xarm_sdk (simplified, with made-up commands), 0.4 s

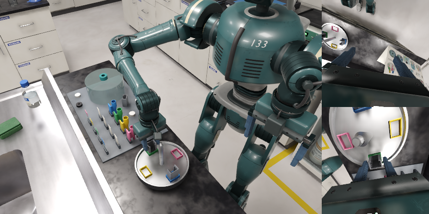R 408 -119 67, 0 1 -100, 99 -15 0, 43. L 334 249 325, 0 0 -100, 0 100 0, 110. Base. Camera 771 355 797, -49 -55 -67, -73 68 -3
right.set_servo_cartesian([407.7, -119.3, 67.1, 179.8, -0.4, 81.1])
right.set_gripper_position(331)
left.set_servo_cartesian([334.1, 249.3, 324.8, 180.0, 0.1, -179.9])
left.set_gripper_position(850)
base.move(0.0, 0.0, 0.0)

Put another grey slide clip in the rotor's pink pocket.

right.set_servo_cartesian([405.1, -127.3, 103.7, 179.8, -0.5, 78.2])
right.set_gripper_position(357)
base.move(-0.1, -0.1, 0.0)
